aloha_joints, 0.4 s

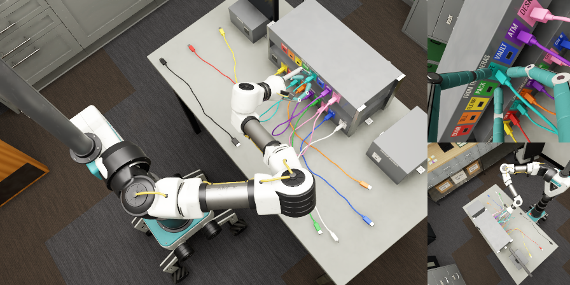R joints 101 42 -124 125 18 -74 -69, 676 -127 197, 84 -5 -54, -54 2 -84, 28, tips 0 -19 199, 18 11 199, -18 10 199. Torso joints 395. Base. Camera 144 -611 1428, 11 38 -92, 79 -60 -15
[1.756, 0.736, -2.161, 2.187, 0.321, -1.288, -1.212, 0.16, 0.000, -0.019, 0.199, 0.018, 0.011, 0.199, -0.018, 0.010, 0.199, 0.395, 0.000, 0.000, 0.000]

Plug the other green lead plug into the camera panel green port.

[1.792, 0.696, -2.096, 2.322, 0.565, -1.730, -0.974, 0.17, 0.000, -0.021, 0.199, 0.019, 0.011, 0.199, -0.018, 0.010, 0.200, 0.392, 0.000, 0.000, 0.000]
